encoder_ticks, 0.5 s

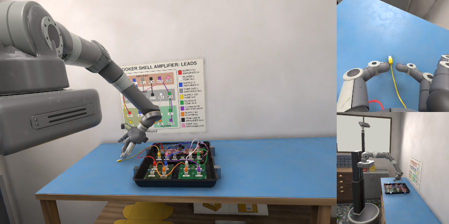R joints -34 85 -34 73 -70 -92 130, 555 289 39, -36 56 -75, 76 64 11, 13, tips 0 -19 158, 30 123 159, 0 17 160, -30 125 157. Torso joints 983. Base. Camera -128 -424 437, 85 50 -19, 49 -87 -8
1657,3010,1664,2883,1252,999,3529,13,0,-19,158,30,123,159,0,17,160,-30,125,157,983,0,0,2048

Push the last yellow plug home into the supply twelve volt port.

1606,3021,1637,2888,1236,1042,3500,13,0,-19,158,30,126,155,0,17,160,-30,124,157,983,0,0,2048
